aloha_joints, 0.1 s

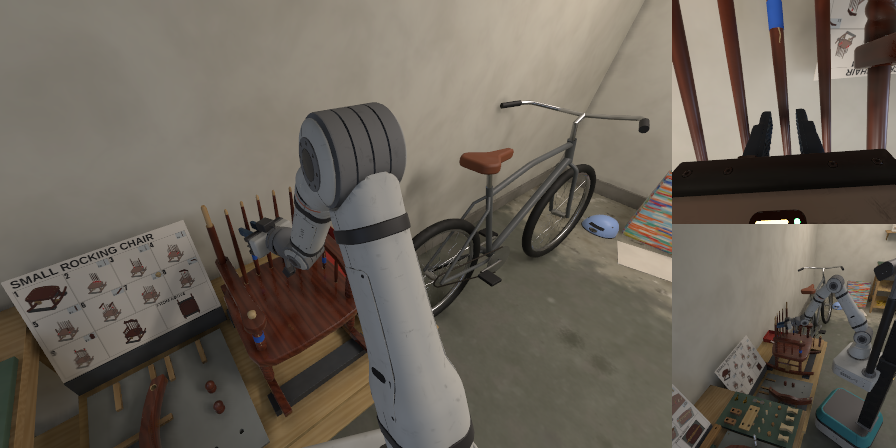R joints -14 31 123 150 52 13, 652 239 384, 76 60 -26, -62 79 0, 26. Torso joints 485. Base. Camera 7 133 907, 75 -16 -64, -20 -98 0
[-0.245, 0.543, 2.144, 2.616, 0.903, 0.231, 0.24, 0.485, 0.000, 0.000, 0.000]

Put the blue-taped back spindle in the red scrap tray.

[-0.248, 0.543, 2.145, 2.620, 0.903, 0.230, 0.00, 0.485, 0.000, 0.000, 0.000]
